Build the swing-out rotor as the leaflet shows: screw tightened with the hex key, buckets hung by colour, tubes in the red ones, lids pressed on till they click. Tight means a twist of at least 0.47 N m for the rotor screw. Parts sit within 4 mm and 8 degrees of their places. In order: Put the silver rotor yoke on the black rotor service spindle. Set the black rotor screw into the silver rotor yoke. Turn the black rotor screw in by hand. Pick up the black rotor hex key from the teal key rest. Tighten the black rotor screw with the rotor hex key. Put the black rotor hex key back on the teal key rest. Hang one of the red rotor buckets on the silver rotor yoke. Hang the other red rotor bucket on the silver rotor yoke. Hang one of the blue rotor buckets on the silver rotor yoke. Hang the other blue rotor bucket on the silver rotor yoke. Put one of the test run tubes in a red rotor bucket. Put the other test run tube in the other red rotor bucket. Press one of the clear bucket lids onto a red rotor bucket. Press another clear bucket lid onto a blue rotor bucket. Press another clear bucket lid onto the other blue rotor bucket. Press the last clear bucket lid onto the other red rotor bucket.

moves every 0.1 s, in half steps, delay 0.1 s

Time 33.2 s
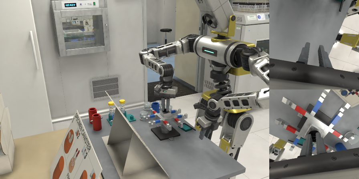C521 R535646542500600500416500554012e515591611 L578668508487596524587500549024e631586447

R502500500500604500500
R502500498500602500500
R502500498498602500500
R502500498498604500500
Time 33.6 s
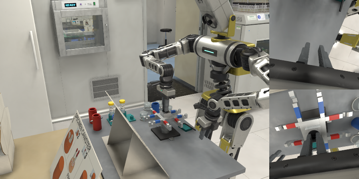C521 R535646542500600500479500598012e516595612 L578668508487596524587500549024e631586447

R502500498498604500500
R502500498498602498500
R502500496498598498500
R502500496500582500500
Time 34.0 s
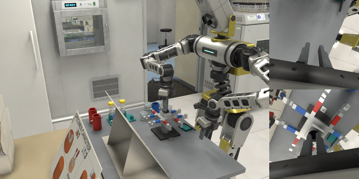C521 R535646542500600500554500584012e517599612 L578668508487596524587500549024e631586447

R502500496500558500512
R502500496498530500500
R500500498498510500500
hold
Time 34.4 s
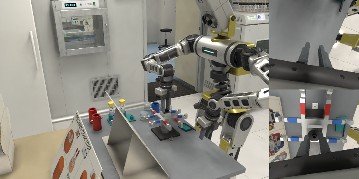C521 R535646542499600500581501559024e518600611 L578668508487596524587500549024e631586447

hold
hold
hold
hold
R500500500500478500500
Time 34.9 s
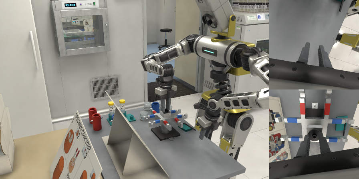C521 R535646542499600500581501559024e518600611 L578668508487596524587500549024e631586447

R500500500500452500500
R500500500500426500500
R500500500500404500500
R500500500502396500500
